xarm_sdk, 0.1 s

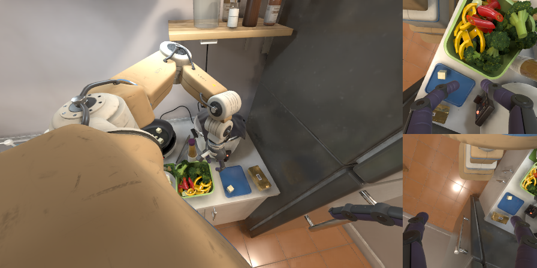R 260 -84 473, 0 0 -100, 0 100 0, 126, tips 0 -74 146, 0 74 147. L 283 289 173, -1 1 -100, -10 99 1, 33, tips 0 25 146, 0 -24 146. Base. Head 54 47. Camera 61 67 703, 39 55 -73, 81 -58 0
right.set_servo_cartesian([260.5, -84.0, 473.3, -179.8, 0.0, 180.0])
right.set_gripper_position(850)
right.move_thumb(0.0, -74.4, 146.1)
right.move_index(0.0, 73.7, 146.7)
left.set_servo_cartesian([282.6, 288.9, 173.4, 179.5, -0.3, -174.0])
left.set_gripper_position(220)
left.move_thumb(0.0, 25.0, 146.1)
left.move_index(0.0, -24.2, 146.3)
base.move(0.0, 0.0, 0.0)
head.move(54.4, 47.0)

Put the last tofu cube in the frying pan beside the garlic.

right.set_servo_cartesian([260.6, -84.0, 473.0, -179.9, 0.0, 180.0])
right.move_index(0.0, 73.6, 146.8)
left.set_servo_cartesian([307.0, 241.0, 164.9, 180.3, -0.3, -176.5])
left.set_gripper_position(221)
left.move_thumb(0.0, 25.5, 146.1)
head.move(54.4, 46.9)
